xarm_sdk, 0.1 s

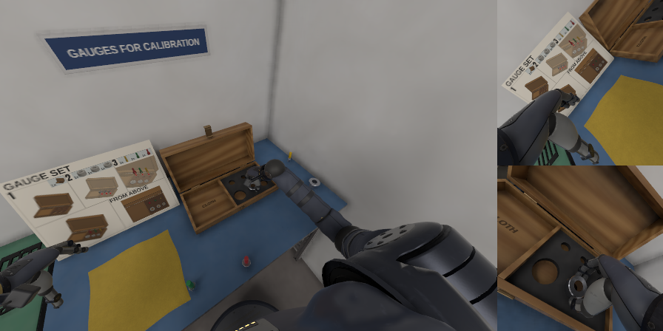R 544 -273 35, 1 0 -100, 99 10 1, 38, tips 15 20 124, 24 73 126, 6 72 125, -10 42 56, -22 41 51. L 420 320 153, 0 0 -100, -97 24 0, 96, tips 15 12 123, 21 -106 124, 4 -106 125, -13 -107 122, -28 -104 102. Base. Camera 122 -36 645, 64 -32 -70, -45 -89 0
right.set_servo_cartesian([543.7, -273.1, 34.6, 179.7, 0.3, 95.8])
right.set_gripper_position(332)
right.move_thumb(15.0, 20.4, 124.1)
right.move_index(23.5, 73.5, 125.5)
right.move_middle(6.4, 72.3, 124.8)
right.move_ring(-10.3, 41.9, 56.4)
right.move_little(-21.7, 41.3, 51.2)
left.set_servo_cartesian([420.1, 320.5, 152.9, -179.8, 0.1, -103.8])
left.set_gripper_position(850)
left.move_thumb(15.1, 12.0, 123.1)
left.move_index(21.1, -105.7, 124.2)
left.move_middle(4.0, -106.2, 125.3)
left.move_ring(-12.5, -106.9, 121.6)
left.move_little(-28.1, -104.4, 102.2)
base.move(0.0, 0.0, 0.0)

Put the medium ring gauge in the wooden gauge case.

right.set_servo_cartesian([542.8, -273.5, 31.5, 180.1, 0.4, 95.9])
right.set_gripper_position(347)
right.move_thumb(15.0, 18.4, 124.2)
right.move_index(23.5, 75.5, 125.6)
right.move_middle(6.4, 73.3, 124.8)
right.move_ring(-10.1, 41.7, 56.5)
right.move_little(-21.2, 40.6, 51.4)
left.set_servo_cartesian([420.4, 320.3, 153.0, -179.8, 0.1, -103.8])
base.move(-0.1, 0.0, 0.0)
